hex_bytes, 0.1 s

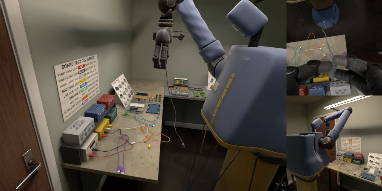R 94 147 704, 0 100 0, -35 0 -94, 0, tips 0 -15 160, 15 5 161, -15 12 160. Base. Camera 739, 2 38 92, 100 -5 0

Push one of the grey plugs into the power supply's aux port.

79586585A8007FE8DBFFF800800800800800800800800800800800800
